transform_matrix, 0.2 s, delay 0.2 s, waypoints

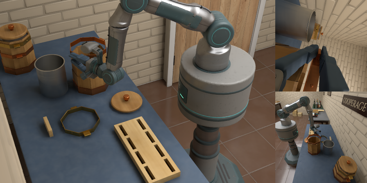R 660 -164 233, 69 -72 0, -1 -1 100, 10. Base. Camera 594 1375 1247, -12 -77 -63, -99 16 -1
matrix: 0.721 -0.011 0.692 0.660 0.692 -0.009 -0.721 -0.164 0.014 1.000 0.001 0.233; gripper: 0.010
base: 0.000 0.000 0.000

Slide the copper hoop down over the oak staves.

matrix: 0.548 -0.009 0.836 0.641 0.836 0.001 -0.548 -0.150 0.004 1.000 0.008 0.239; gripper: 0.000
